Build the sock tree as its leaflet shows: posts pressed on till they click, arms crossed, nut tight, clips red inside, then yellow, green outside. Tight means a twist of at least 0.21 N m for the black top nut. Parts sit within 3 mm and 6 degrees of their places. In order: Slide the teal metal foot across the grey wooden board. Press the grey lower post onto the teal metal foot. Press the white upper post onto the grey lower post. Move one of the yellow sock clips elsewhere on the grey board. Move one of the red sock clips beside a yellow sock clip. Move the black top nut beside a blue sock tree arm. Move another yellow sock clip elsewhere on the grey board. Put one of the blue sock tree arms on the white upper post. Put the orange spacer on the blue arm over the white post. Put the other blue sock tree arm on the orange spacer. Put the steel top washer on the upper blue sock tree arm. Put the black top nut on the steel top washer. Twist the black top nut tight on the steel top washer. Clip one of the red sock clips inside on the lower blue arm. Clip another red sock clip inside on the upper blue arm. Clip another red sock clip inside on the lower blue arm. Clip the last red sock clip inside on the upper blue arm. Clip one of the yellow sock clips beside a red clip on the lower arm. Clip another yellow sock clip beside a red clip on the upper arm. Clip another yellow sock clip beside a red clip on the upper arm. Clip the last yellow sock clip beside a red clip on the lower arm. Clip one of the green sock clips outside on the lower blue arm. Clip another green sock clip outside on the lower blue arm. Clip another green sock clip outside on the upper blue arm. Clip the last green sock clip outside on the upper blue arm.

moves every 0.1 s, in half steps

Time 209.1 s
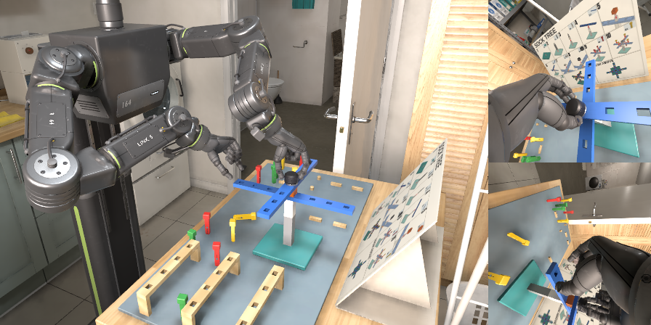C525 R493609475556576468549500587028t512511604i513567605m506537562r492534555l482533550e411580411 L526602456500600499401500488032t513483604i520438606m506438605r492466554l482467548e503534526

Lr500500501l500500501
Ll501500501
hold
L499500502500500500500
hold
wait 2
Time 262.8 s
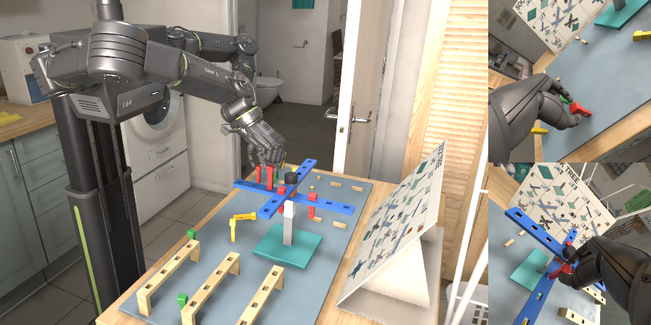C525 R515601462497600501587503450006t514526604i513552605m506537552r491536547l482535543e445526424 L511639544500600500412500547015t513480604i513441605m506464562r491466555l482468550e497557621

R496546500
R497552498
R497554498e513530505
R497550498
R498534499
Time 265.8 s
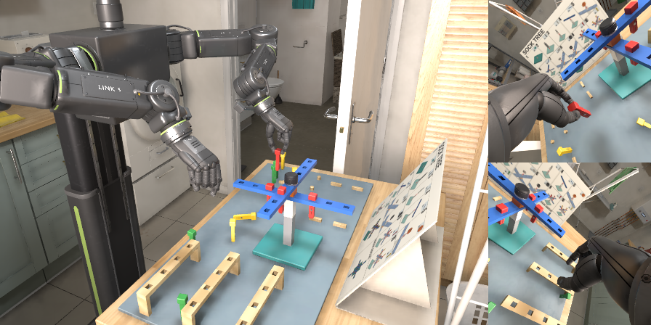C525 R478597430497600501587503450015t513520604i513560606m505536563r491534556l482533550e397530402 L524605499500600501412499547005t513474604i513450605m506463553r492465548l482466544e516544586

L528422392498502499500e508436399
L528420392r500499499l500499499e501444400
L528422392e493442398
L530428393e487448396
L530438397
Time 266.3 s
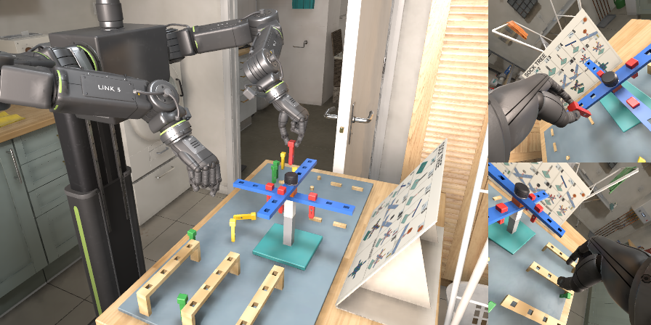C525 R478597430497600501587503450015t513520604i513560606m505536563r491534556l482533550e397530402 L530590477500600501412499548005t513474604i513450605m506462553r492464548l482465543e516531565

L522470420
L514500450
L505514478
L503512495
hold
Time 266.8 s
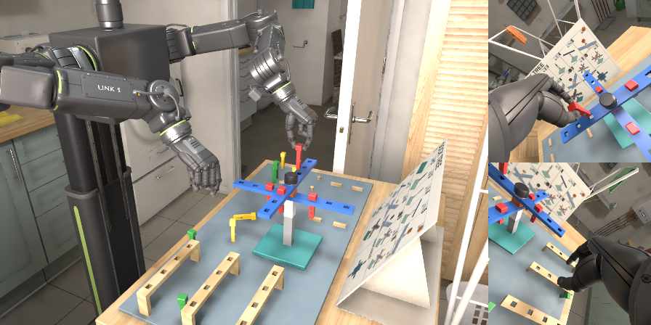C525 R478597430497600501587503450015t513520604i513560606m505536563r491534556l482533550e397530402 L533589468500600500412500548005t513474604i513450605m506462553r492464548l482465543e514531554

hold
hold
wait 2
L499500506
R500498504 L500500509
hold
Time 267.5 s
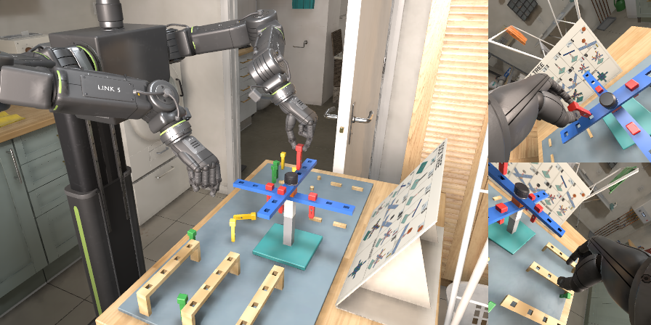C525 R478597430497600501587503450015t513520604i513560606m505536563r491534556l482533550e397530402 L533589468500600500412500548005t513474604i513450605m506462553r492464548l482465543e514531555

hold
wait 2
L501500503501500498500
L501504503
L501514503
L499524502
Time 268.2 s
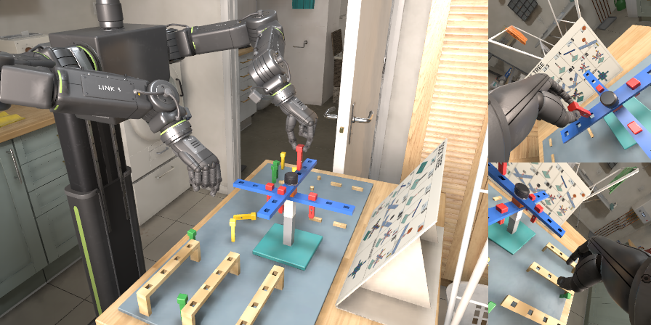C525 R478597430497600501587503450015t513520604i513560606m505536563r491534556l482533550e397530402 L533590468501600500412500548005t513474604i513450605m506462553r492464548l482465543e515531555

L499532502
L498538503
L498546503
L498550503e501524487
L498554503
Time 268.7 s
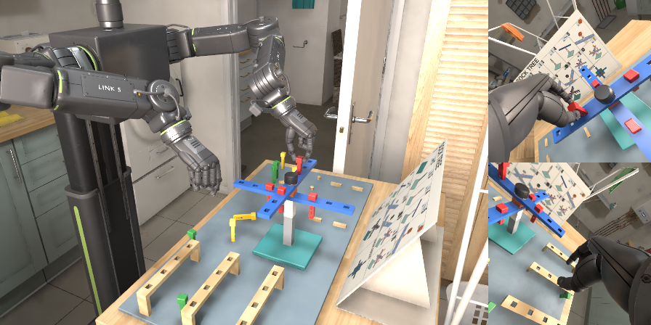C525 R478597430497600501587503450015t513520604i513560606m505536563r491534556l482533550e397530402 L533599468501600500412500548005t513474604i513450605m506462553r492464548l482465543e515536554

L498550503
L498534503
hold
hold
hold
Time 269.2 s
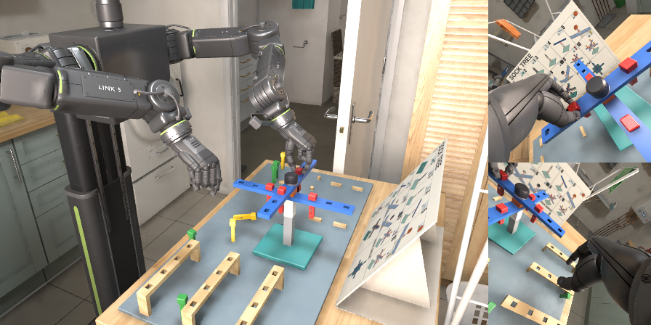C525 R478597430497600501587503450015t513520604i513560606m505536563r491534556l482533550e397530402 L533605468501600500412500548005t513474604i513450605m506462553r492464548l482465543e515539553

hold
L499498502t501494499i501505499
L499496502t500499500i500501500
L499494502t500501500i500499500
L500490504t500502500i500499500
L506476515500504500500t500502500i500498500
L514462533500510500500t500503500i500497500
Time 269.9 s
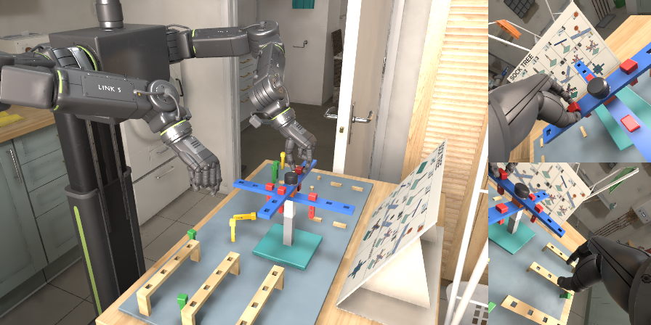C525 R478597430497600501587503450015t513520604i513560606m505536563r491534556l482533550e397530402 L534604468501600500412500548008t513476604i513448605m506462553r492464548l482465543e515538553

L529460562500524500500t500506500i500492500m500500502r500500501l500500502
R500498504 L544466593500536500500t500505500m500501506r500503503l500501503e510480609
L550480612500544500500m500502506r500502505l500502505e505486631
L547492620500548500500m500501506r500500504e497492633
L537510619500548500500r500500503l500500502
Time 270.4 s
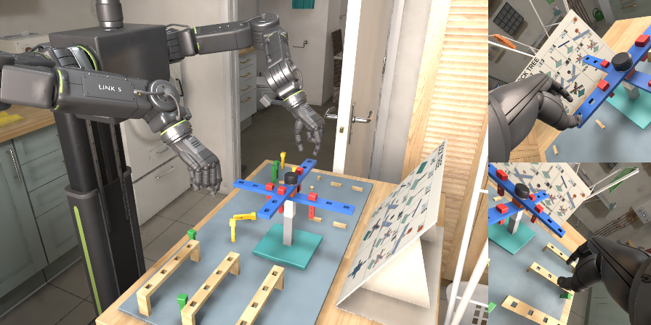C525 R478597430497600501587503450015t513520604i513560606m505536563r491534556l482533550e397530402 L542598486501600501426501567017t513482604i513440606m506464560r492466552l482467548e517535575

L525526615499548502500l501500501
L513546613501548503500m499499501r500500502l501500501
L504558612500548500500r500500502
L496570610500550500500l500500502
L490578609500550500500m500500501l500500501
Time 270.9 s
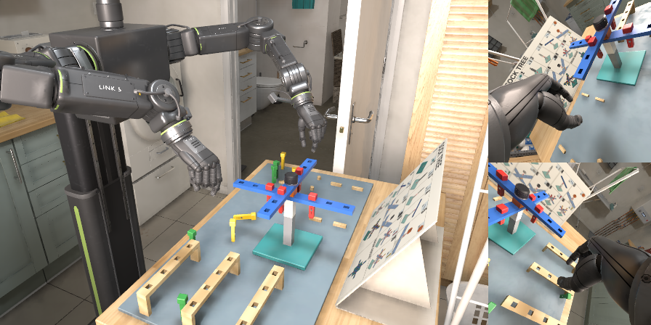C525 R478597430497600501587503450015t513520604i513560606m505536563r491534556l482533550e397530402 L545607509501600500454500589018t513482604i513440606m505463562r492466555l482467549e512540597

L486584607500550500500
L483586608500548500500
L483586605500548500500
L485582601500546500500
L486570586500542500500
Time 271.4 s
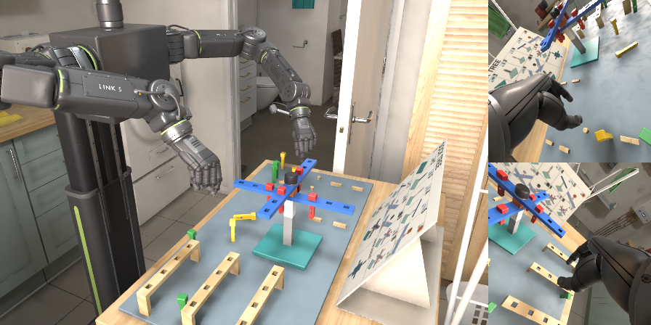C525 R478597430497600501587503450015t513520604i513560606m505536563r491534556l482533550e397530402 L542625530500600500486500599018t513482604i513440606m505464562r492466555l482467550e506550611

L488554567500534500500
L491532541
L495516520
hold
hold
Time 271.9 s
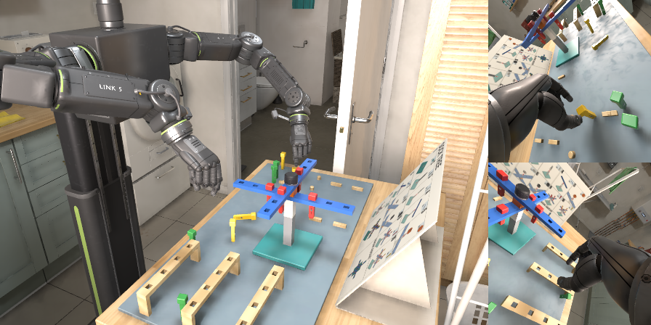C525 R478597430497600501587503450015t513520604i513560606m505536563r491534556l482533550e398530402 L541633539500600500501500600018t513482604i513440606m505464562r492466555l482467550e503554614

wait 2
L497498501
L496498500
L497498498
L497498498
hold
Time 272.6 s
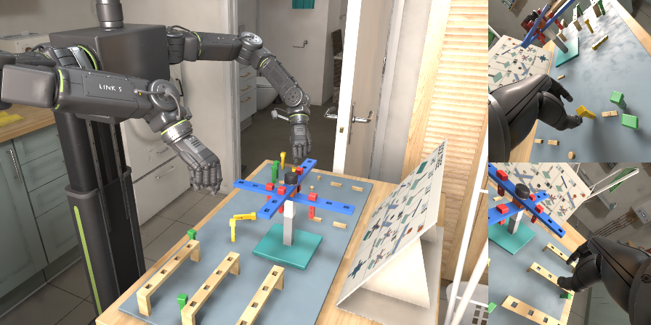C525 R478597430497600501587503450015t513520604i513560606m505536563r491534556l482533550e398530402 L541632539500600500501500600018t513482604i513440606m505464562r492466555l482467550e503554614

hold
L497514501
L499528502502498501500
L499536502e509510484
L500534500
L498522499500498500500
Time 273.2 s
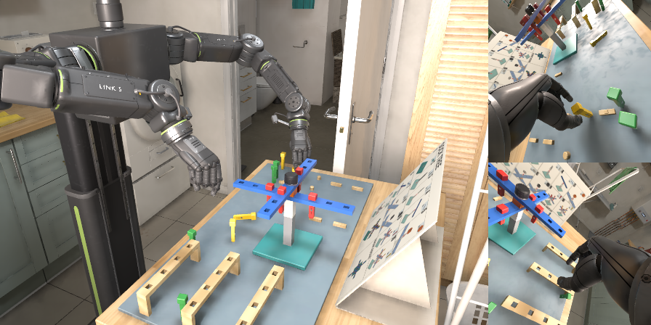C525 R478597430497600501587503450015t513520604i513560606m505536563r491534556l482533550e398530402 L541638539499600501500499600018t513482604i513440606m505464562r492466555l482467550e504556612

hold
hold
hold
L499500502t500497500i500503500
L499502502t500495500i500505500
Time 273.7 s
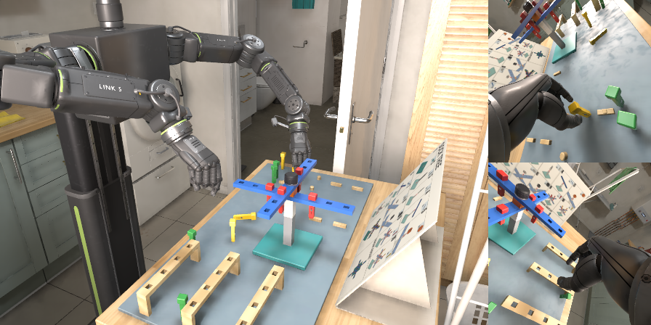C525 R478597430497600501587503450015t513520604i513560606m505536563r491534556l482533550e397530402 L541639539499600500500500600016t513481604i513441606m505464562r492466555l482467550e504556612

Li500505500
Lt500496500i500506500
Lt500496500i500506500
Lt500496500i500506500
Lt500496500i500506500
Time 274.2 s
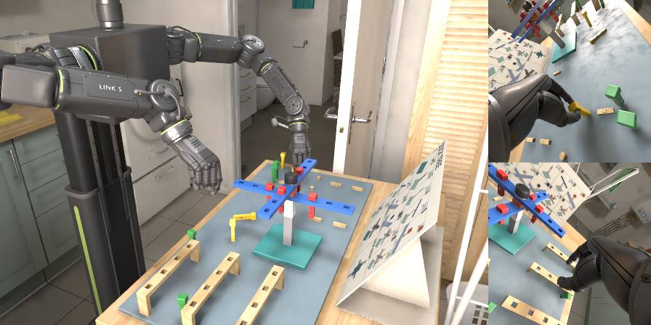C525 R478597430497600501587503450015t513520604i513560606m505536563r491534556l482533550e397530402 L541639539499600500500500600006t513475605i513449606m505464563r492466555l482467550e504556612

L497496498t500499500i500503499
L491478491500502500500t500494498i501507497m500500499r500500499l500500499
L486456476500506500500t501489497i502511496m500500497r500500498l500500498
L474436449500510500500t501487496i502511496r500500497l501500498
L461428423500516500500t501487496i502511496m500500497l501500498
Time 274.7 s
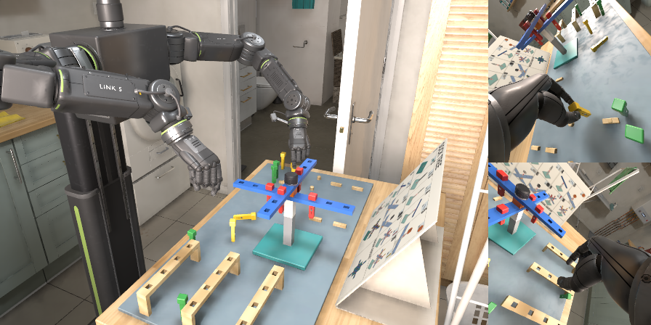C525 R478597430497600501587503450015t513520604i513560606m505536563r491534556l482533550e398530402 L538633534499600500503500600005t513474604i513451605m505463560r492466553l482467548e505554612

L449424403500520500500i502512496m500500497r500500498l501500498e528468458
L447422395500522500500r500500498l500500498e533468445
L446422392500522500500m500500497r500500498l500500498e533462441
L446420392498522499500
L443422393498522499500m500500497r500500498l500500498
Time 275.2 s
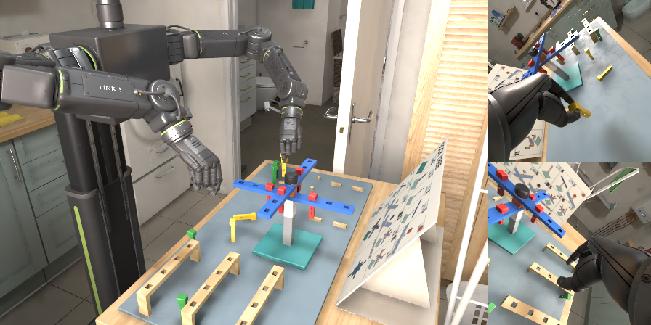C525 R478597430497600501587503450015t513520604i513560606m505536563r491534556l482533550e397530402 L528617512500600500518500598004t513474604i514450606m505463556r492467550l482467545e511547601

L443422393500524500500
L443422393500524500500e526466412
L444422391500522500500m500499498r499499499l500499499e523466405
L442428390499522502500e518466402
L442434387497522501500
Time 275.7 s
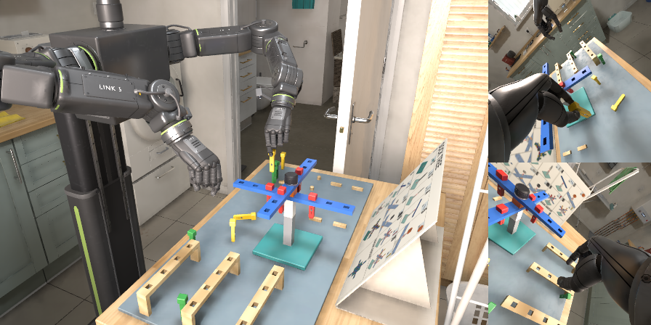C525 R478597430497600501587503450015t513520604i513560606m505536563r491534556l482533550e397530402 L518603492500600501532499595005t513474604i514450606m505462553r491466548l482466544e516540584

L440448386497522501500t502488497r500499499l500499499
L439464388498522499500
L446484404500520500500e497502398
L456498423498516499500e495508415
L472504452e495508447
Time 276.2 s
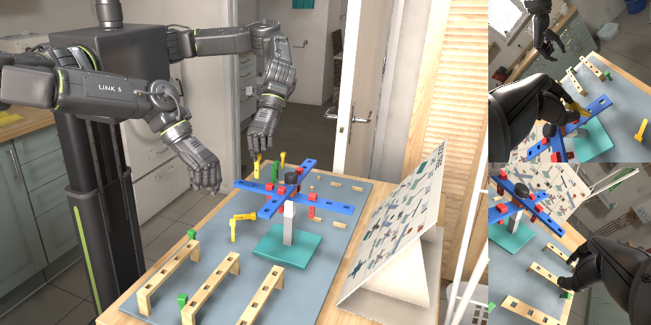C525 R478597430497600501587503450015t513520604i513560606m505536563r491534556l482533550e398530402 L507596469500600501547499588005t513474605i514450606m505462553r492465548l482465543e517539562

Le497504473
Lt502488496r500499499
hold
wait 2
L499498502
hold
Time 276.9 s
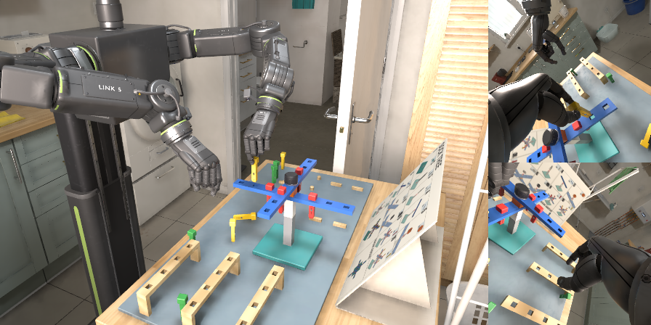C525 R478597430497600501587503450015t513520604i513560606m505536563r491534556l482533550e397530402 L505597467500600500548500588005t513474604i514450606m505462553r492464547l482465543e516539559

L501498503
L502498505
hold
hold
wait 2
L499510502500498500500
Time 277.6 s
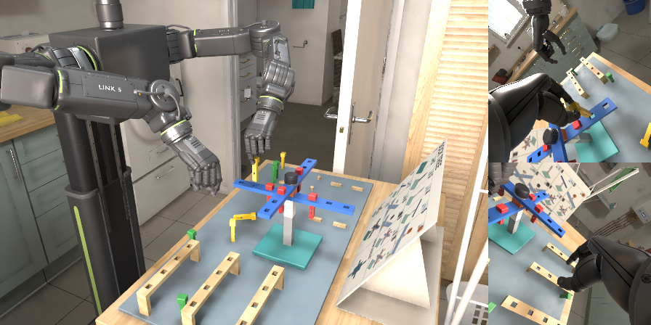C525 R478597430497600501587503450015t513520604i513560606m505536563r491534556l482533550e397530402 L506597467500600500548500588005t513474604i514450606m505462553r492464547l482465543e516539559

L501522503
L501534503499498502500
L501540503499498502500
L498546503
L498552503
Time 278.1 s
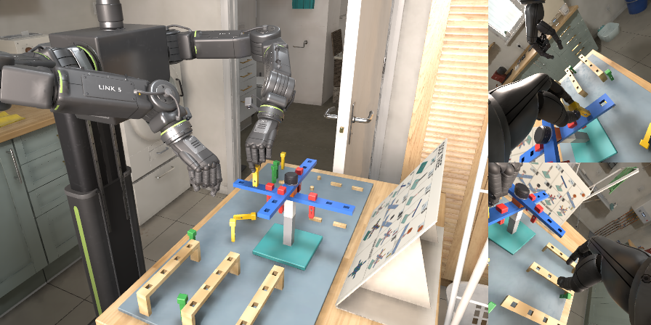C525 R478597430497600501587503450015t513520604i513560606m505536563r491534556l482533550e397530402 L506602467499600500546501589005t513474604i514450606m505462553r492464547l482465543e516543559

L498554503
L498552503e499526490
L498536503
hold
hold
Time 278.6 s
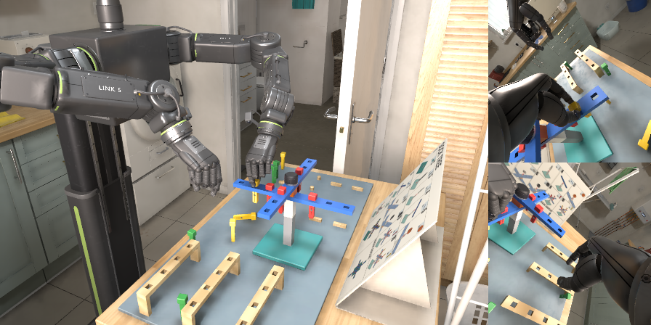C525 R478597430497600501587503450015t513520604i513560606m505536563r491534556l482533550e397531402 L506612467499600500546501589005t513474604i514450606m505462553r492464547l482465543e516547558

hold
hold
L499496502t501494498i501506498
Lt501500500i500501500
L499492502t500501500i500499500
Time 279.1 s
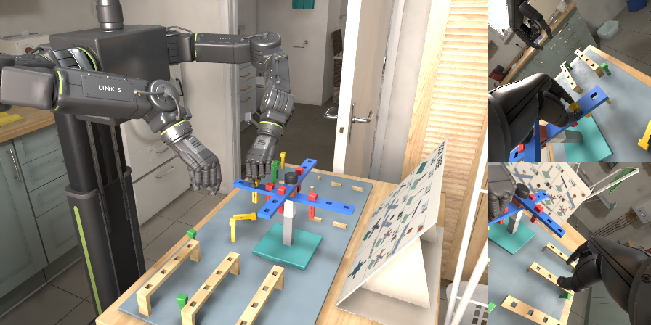C525 R478597430497600501587503450015t513520604i513560606m505536563r491534556l482533550e397531402 L506612467499600500546501589006t514475604i514450606m505462553r492464547l482465543e516547558

L498488503t500501500i500498500
L498468503500496500500t500502500i500498500
L501448507500490500500t500503500i500497500
L506448526500478500500t499507500i499491500m500501503r500500502l500500502
L512466552500466500500t499505500r500501503l500501503
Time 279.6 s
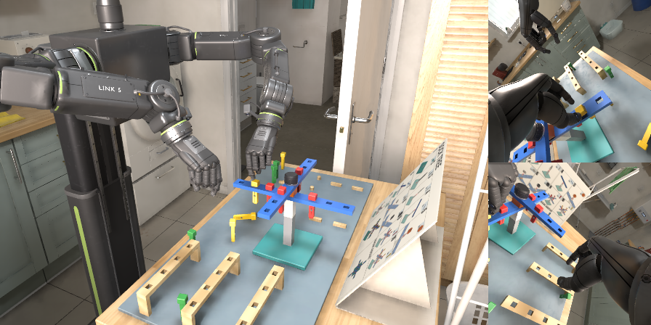C525 R478597430497600501587503450015t513520604i513560606m505536563r491534556l482533550e397531402 L506606468500600500542500591013t513479605i514445606m505462553r492464547l482465543e517543560

L520490580500456500500i499495499m500502506r500502506l500502505e503452577
L525508599500452500500m500501506r500500504l500501503e499454589
L526520609500452500500m500500505r500500502l500500503e494460593
L526528613500452500500m500499503r500500502e490474593
L526530613500452500500e486490595
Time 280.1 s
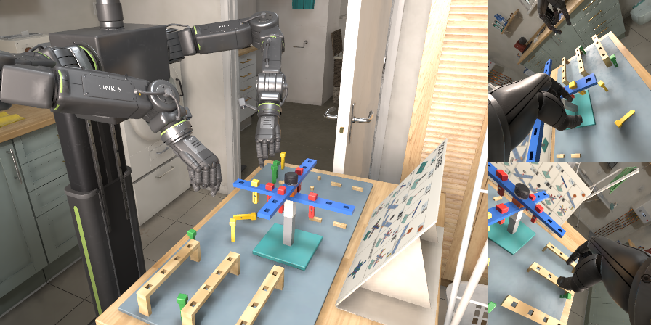C525 R478597430497600501587503450015t513520604i513560606m505536563r491534556l482533550e397530402 L511607484500600499514501599018t513482604i513439605m505464561r492465552l481467548e516534578

L526532613502452501500m500500501l501500501e482508602
L528532614501452503500m500500501r500500502e476524608
L528534614502452501500e471532605
L530534615500452500500l500500501
L528534614500452500500
